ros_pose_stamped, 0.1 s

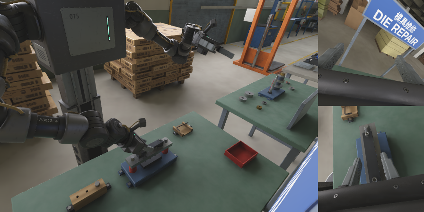R 481 -28 133, 13 70 -70, 98 -18 0, 42. L 576 272 486, 92 -39 -7, -35 -87 34, 110. Base. Camera 828 -402 670, -52 65 -55, 75 66 6
right_pose: {position: {x: 0.4814, y: -0.0283, z: 0.1333}, orientation: {x: -0.709, y: -0.591, z: -0.294, w: 0.247}}
right_gripper: {position: 0.0415}
left_pose: {position: {x: 0.5755, y: 0.2721, z: 0.4856}, orientation: {x: 0.731, y: -0.022, z: 0.635, w: 0.250}}
left_gripper: {position: 0.1100}
base: {forward: 0.0000, left: 0.0000, turn_left: 0.000}

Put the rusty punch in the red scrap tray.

right_pose: {position: {x: 0.4836, y: -0.0157, z: 0.1178}, orientation: {x: -0.710, y: -0.591, z: -0.294, w: 0.247}}
left_pose: {position: {x: 0.5760, y: 0.2727, z: 0.4852}, orientation: {x: 0.731, y: -0.022, z: 0.634, w: 0.250}}
base: {forward: -0.0002, left: 0.0000, turn_left: 0.000}
